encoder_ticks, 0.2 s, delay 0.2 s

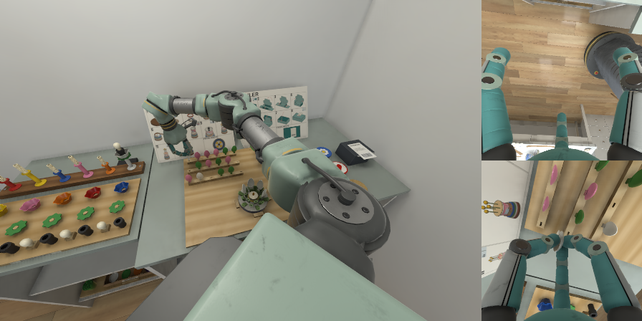R joints 88 34 -93 62 -135 114 37, 610 -328 127, -6 -18 -98, -71 70 -8, 3, tips 0 -12 146, 6 5 146, -7 5 145. L joints 115 44 -100 74 -120 127 -105, 554 334 340, 0 0 -100, 0 -100 0, 142, tips 0 82 147, 71 -41 147, -71 -41 147. Torso joints 374. Base. Head -51 45. Camera 79 -63 612, 45 -55 -70, -77 -63 0
3047,2430,989,2757,518,3344,2465,3,0,-12,146,6,5,146,-7,5,145,3356,2545,912,2895,682,3498,859,142,0,82,147,71,-41,147,-71,-41,147,374,0,0,2048,1470,2554

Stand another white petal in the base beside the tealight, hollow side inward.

3061,2580,1023,3176,477,3515,2877,0,0,1,140,-5,-6,137,4,-5,137,3355,2545,912,2894,682,3497,859,142,0,82,147,71,-41,147,-71,-41,147,375,0,0,2048,1470,2554
